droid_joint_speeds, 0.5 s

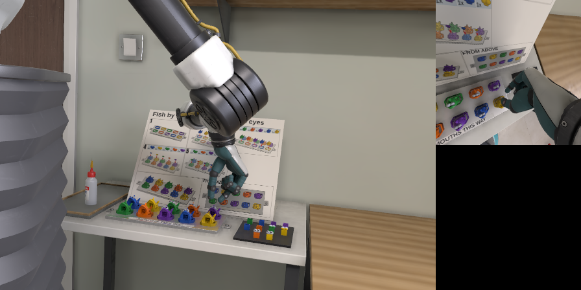R joints -11 43 98 27 -81 83, 329 -479 76, -6 37 -93, 25 -89 -37, 5, tips 15 32 125, 16 61 125, 6 44 74, -10 40 66, -21 39 60. Torso joints 461. Base. Camera -623 -263 336, 97 -21 -13, -21 -98 6

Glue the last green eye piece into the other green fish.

[-0.01, -0.03, -0.32, -0.54, -0.27, 0.79, 0.95, 0.000, 0.000, 0.000, 0.000, 0.000, 0.000, 0.000, 0.000, 0.000, 0.000, 0.000, 0.000, 0.000, 0.000, 0.000, 0.000, 0.000, 0.000, 0.000]
